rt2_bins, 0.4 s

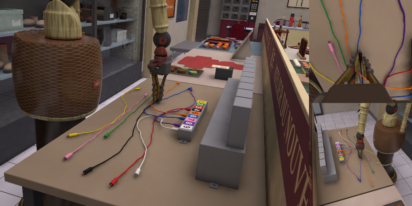R 446 169 31, 1 0 -100, 98 -21 1, 10. Base. Camera 839 -1136 486, -28 90 -34, 94 32 7

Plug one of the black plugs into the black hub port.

0 149 107 168 129 128 67 255 128 128 128
